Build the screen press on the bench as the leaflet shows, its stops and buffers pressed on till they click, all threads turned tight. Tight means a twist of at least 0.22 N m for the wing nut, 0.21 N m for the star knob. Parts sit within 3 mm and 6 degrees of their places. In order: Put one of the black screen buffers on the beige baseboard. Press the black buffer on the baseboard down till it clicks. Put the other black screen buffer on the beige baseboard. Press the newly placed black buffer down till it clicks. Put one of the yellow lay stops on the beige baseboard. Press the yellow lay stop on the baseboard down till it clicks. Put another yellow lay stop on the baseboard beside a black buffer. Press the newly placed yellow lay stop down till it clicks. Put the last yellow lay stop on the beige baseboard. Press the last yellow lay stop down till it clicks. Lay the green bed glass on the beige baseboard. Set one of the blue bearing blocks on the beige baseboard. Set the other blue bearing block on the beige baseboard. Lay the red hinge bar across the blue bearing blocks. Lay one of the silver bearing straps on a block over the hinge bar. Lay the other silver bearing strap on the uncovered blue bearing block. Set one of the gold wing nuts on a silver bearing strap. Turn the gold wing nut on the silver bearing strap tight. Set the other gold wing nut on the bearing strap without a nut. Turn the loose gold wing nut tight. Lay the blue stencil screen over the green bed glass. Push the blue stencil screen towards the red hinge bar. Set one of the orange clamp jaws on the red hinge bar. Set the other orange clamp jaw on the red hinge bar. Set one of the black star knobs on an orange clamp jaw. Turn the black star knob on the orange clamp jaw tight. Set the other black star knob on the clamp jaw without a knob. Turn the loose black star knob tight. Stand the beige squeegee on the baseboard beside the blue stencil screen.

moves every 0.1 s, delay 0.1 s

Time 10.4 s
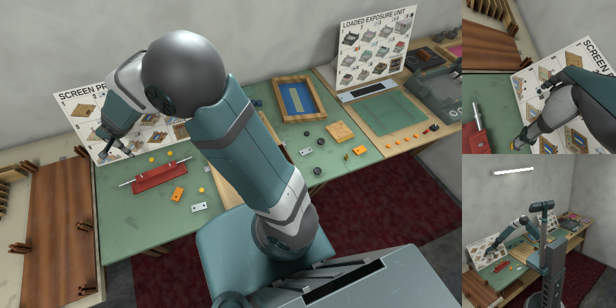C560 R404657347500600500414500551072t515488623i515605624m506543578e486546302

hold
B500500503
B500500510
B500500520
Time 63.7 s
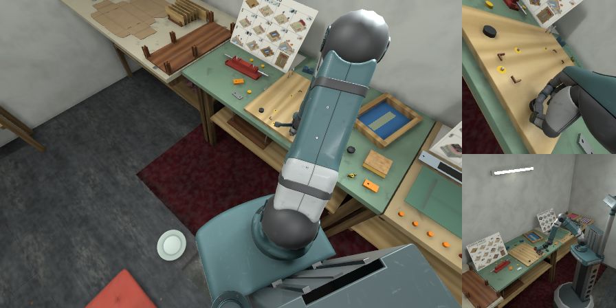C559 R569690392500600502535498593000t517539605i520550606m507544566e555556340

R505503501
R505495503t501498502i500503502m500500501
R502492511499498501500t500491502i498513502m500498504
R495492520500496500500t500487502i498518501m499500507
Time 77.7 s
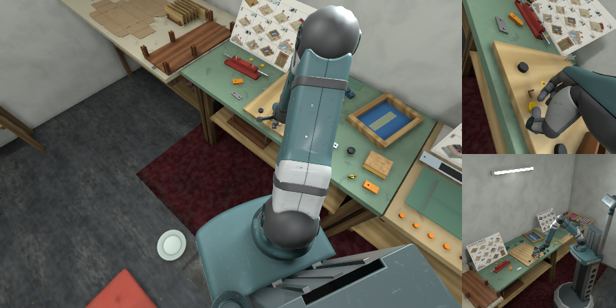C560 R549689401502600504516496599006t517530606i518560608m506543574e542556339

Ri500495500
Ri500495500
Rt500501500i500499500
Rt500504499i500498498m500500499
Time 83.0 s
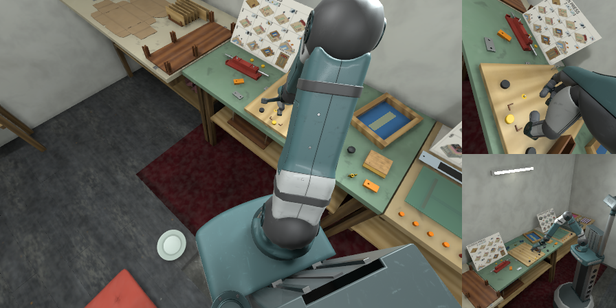C560 R552667405503600504517496598019t517523606i517571608m506543574e542545329

hold
hold
hold
R504500497
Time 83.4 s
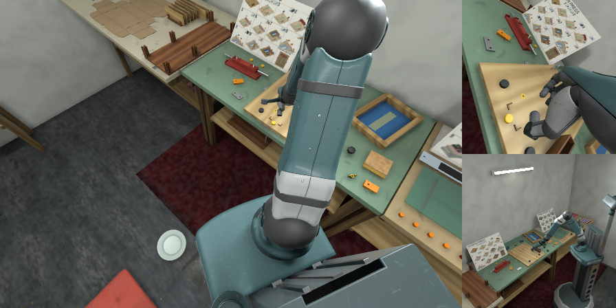C560 R551668403502600504517496598019t517523606i517571608m506543574e541544326

R504499496
R504499497
hold
R503502500499500500500
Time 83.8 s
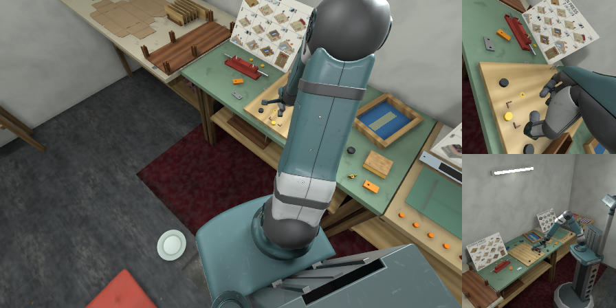C560 R551667401503600504517495598019t517523606i517571608m506543574e540543324

R503502501
hold
B505500501
B515500505
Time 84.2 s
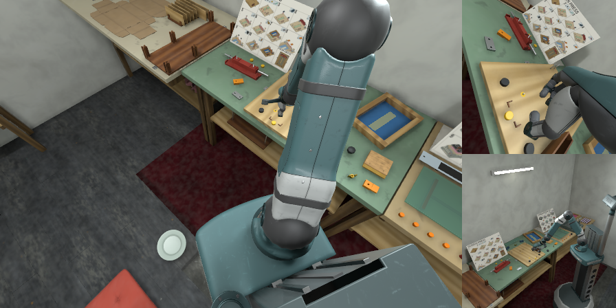C560 R552666402503600504517496598019t517523606i517571608m506543574e541543326

B530500509
B543501514
B554501517
B560501518
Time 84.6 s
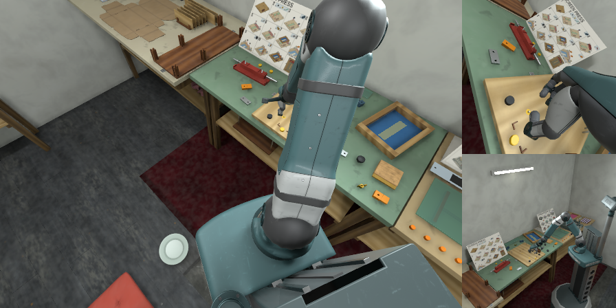C559 R553666405503600504517496598019t517523606i517571608m506543574e546544328

B564501518
B563501520
B559501519
B551501516
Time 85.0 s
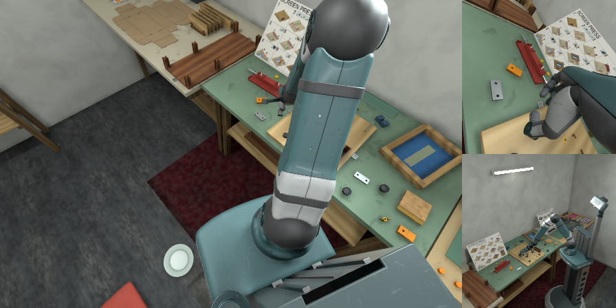C560 R551668402502600503517497599019t517523606i517571608m506543574e542544322

B540500512
B527500508
B512500503
B503500492
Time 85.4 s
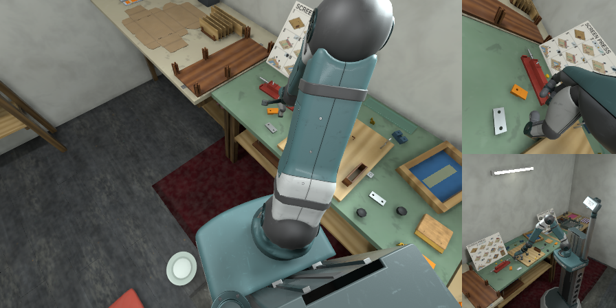C560 R551667399503600503517496599019t517523606i517571608m506543574e540543321

B499500474
B499500456
R500502501 B500500446
R502502501 B500500446
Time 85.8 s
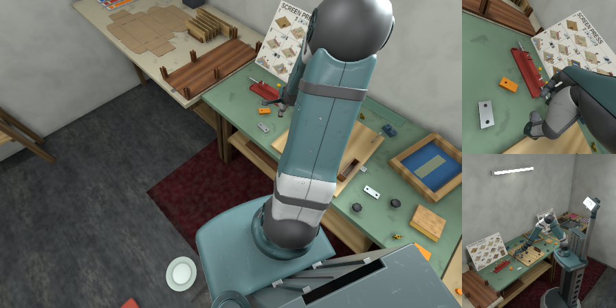C560 R551667400503600504517496599019t517523606i517571608m506543574e538543322

B500500457
R502503503 B500500475
hold
R502503503
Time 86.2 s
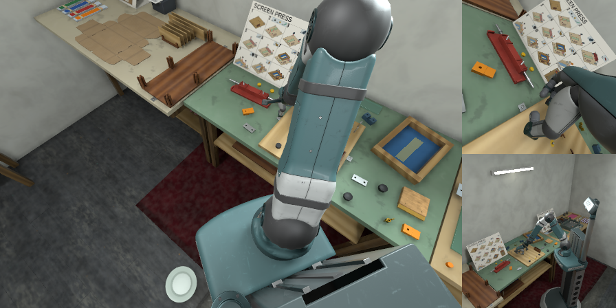C560 R551666401503600504517496598019t517523606i517571608m506543574e541543325

hold
hold
hold
hold
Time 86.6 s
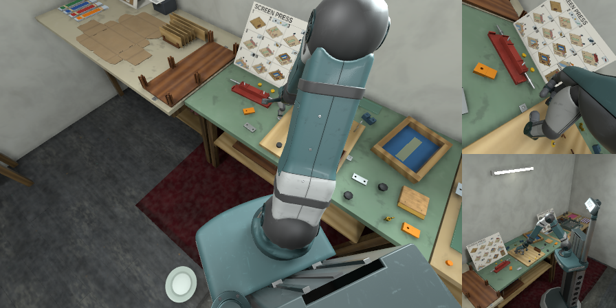C559 R552666404503600504517496598019t517523606i517571608m506543574e543543329

hold
hold
hold
hold
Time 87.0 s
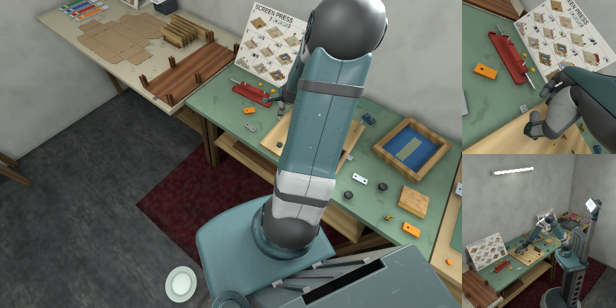C559 R553666405503600503517496598019t517523606i517571608m506543574e544544331

R506499512500499501500
R503496526500498501500
R501501541499497501500
R500507551499497501500
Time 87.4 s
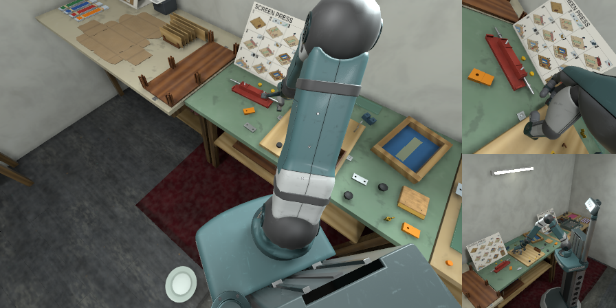C559 R551666411502600503516497599019t517523606i517571608m506543574e543545331

R500513556499497501500
R500516558500497501500
R500518558500497501500
R501519558
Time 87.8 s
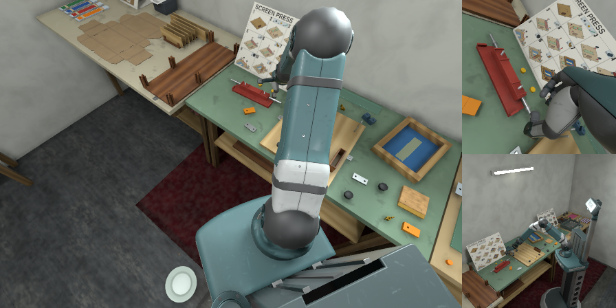C559 R549670435502600501512498599019t517523606i517571608m506543574e543557345

R501520557500498502500
R500521555
R499522553500498501500
R498523548
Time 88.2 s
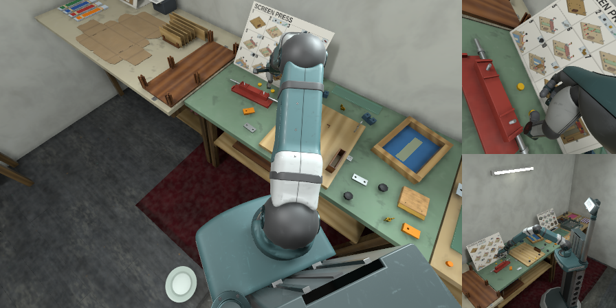C560 R545679455500600499510501600019t517523606i517571608m506543574e540575355

R497521536
R497517521502499500500
R496508508
R498503503501500500500
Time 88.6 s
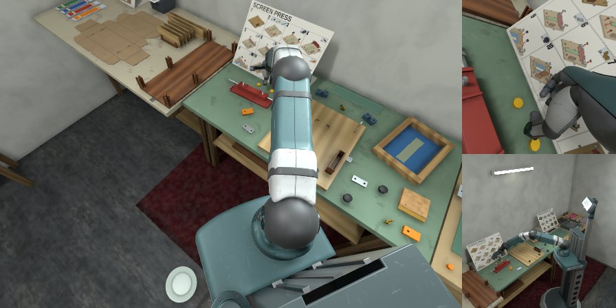C560 R542687465500600499508501600019t517523606i517571608m506543574e537593359

hold
hold
R502504502
hold
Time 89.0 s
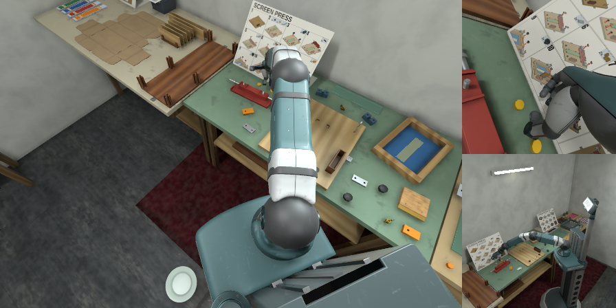C560 R542687466500600500508500600019t517523606i517571608m506543574e538595360

R501502501
R499502502
R498503503
hold
